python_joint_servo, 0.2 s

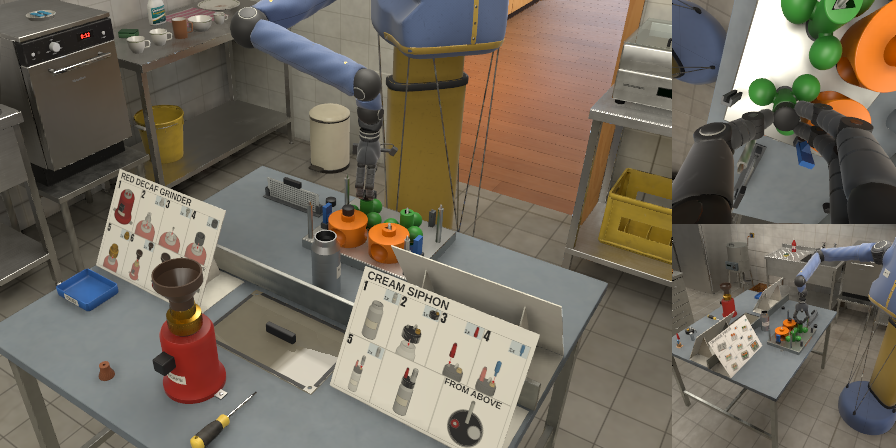R joints 60 64 -81 113 -79 -19 160, 592 -421 152, 0 -1 -100, 91 -41 0, 25, tips 0 -24 176, 15 23 178, -15 24 177. Torso joints 931. Base. Camera 2363 -852 1192, -83 15 -54, 19 98 -1
arm.servo_j([1.053, 1.121, -1.410, 1.970, -1.376, -0.335, 2.796])
arm.gripper.move(0.025)
arm.move_thumb(0.000, -0.024, 0.176)
arm.move_index(0.015, 0.023, 0.178)
arm.move_middle(-0.015, 0.024, 0.177)
torso.move(0.931)
base.move(0.000, 0.000, 0.000)

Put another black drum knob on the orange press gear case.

arm.servo_j([1.052, 1.121, -1.410, 1.971, -1.374, -0.338, 2.794])
arm.gripper.move(0.010)
arm.move_thumb(0.000, -0.007, 0.170)
arm.move_index(0.015, 0.009, 0.173)
arm.move_middle(-0.015, 0.012, 0.173)
